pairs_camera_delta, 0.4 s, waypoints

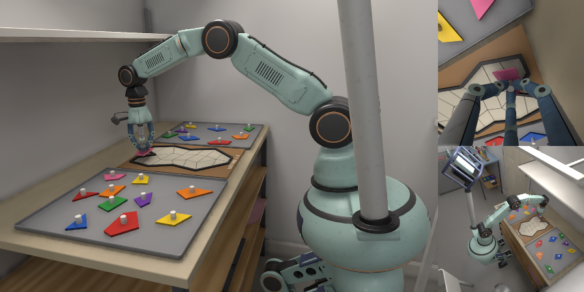R -275 1 1074, 5 94 33, -28 -30 91, 8, tips 0 -12 146, 10 6 146, -10 6 147. Base. Camera 404, -4 -94 -33

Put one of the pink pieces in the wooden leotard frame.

position x=-3 y=+13 z=+3 rotation rx=+0.1 ry=+1.4 rz=+0.5 grip=-8 thumb thumb_x=+0 thumb_y=+15 thumb_z=-8 index index_x=-21 index_y=-10 index_z=-14 middle middle_x=+22 middle_y=-11 middle_z=-15 | base forward=+0 left=+0 turn_left=+0.0
